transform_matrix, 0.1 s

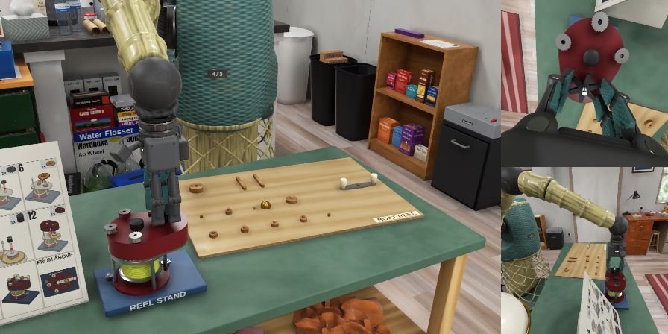R 929 -80 165, 0 0 -100, -95 -32 0, 48. Camera 1755 49 631, -91 3 -42, 3 100 2
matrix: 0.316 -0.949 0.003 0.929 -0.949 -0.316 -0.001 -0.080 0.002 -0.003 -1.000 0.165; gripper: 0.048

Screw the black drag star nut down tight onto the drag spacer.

matrix: -0.109 -0.994 0.002 0.928 -0.994 0.109 -0.001 -0.081 0.001 -0.002 -1.000 0.165; gripper: 0.038
